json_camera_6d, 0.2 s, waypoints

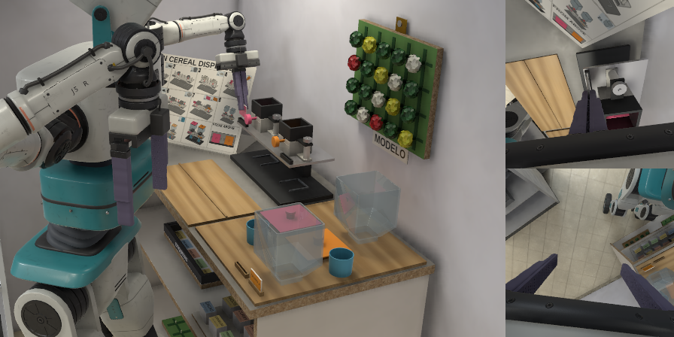R -181 51 1186, -2 91 40, 27 -38 88, 128. L -30 -194 2223, 12 99 9, 92 -15 37, 2. Base. Camera 908, 2 -92 -40
{"right": {"position": [-0.181, 0.051, 1.186], "rotation": [-0.963, -0.125, 0.240, 0.270, -0.384, 0.883], "gripper": 0.128}, "left": {"position": [-0.030, -0.194, 2.223], "rotation": [-0.376, -0.042, 0.926, 0.919, -0.147, 0.367], "gripper": 0.002}, "base": [0.000, 0.000, 0.000]}

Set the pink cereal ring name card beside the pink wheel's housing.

{"right": {"position": [-0.181, 0.051, 1.186], "rotation": [-0.963, -0.125, 0.240, 0.270, -0.383, 0.883], "gripper": 0.128}, "left": {"position": [-0.030, -0.189, 2.224], "rotation": [-0.376, -0.042, 0.926, 0.919, -0.146, 0.367], "gripper": 0.000}, "base": [0.000, 0.000, 0.000]}
